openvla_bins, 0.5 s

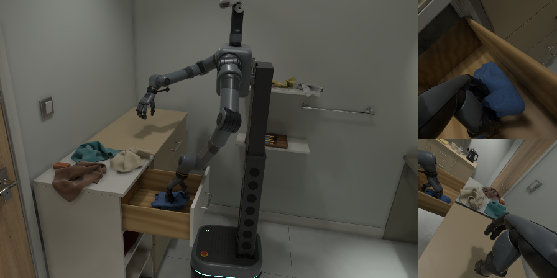R -369 -145 1995, -5 92 38, -50 31 -81, 58, tips 17 10 123, 27 84 124, 6 84 124, -16 84 121. L -153 305 1721, 27 91 31, 95 -19 -26, 60, tips 17 -9 124, 27 -88 124, 6 -84 125, -16 -84 121. Base. Camera 1735, 5 -92 -38

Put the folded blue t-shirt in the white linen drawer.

128 128 128 128 128 128 153 128 128 128 128 128 128 128 128 128 128 128 128 129 127 127 128 128 128 155 128 128 128 128 131 129 128 128 128 128 128 128 128 128 128
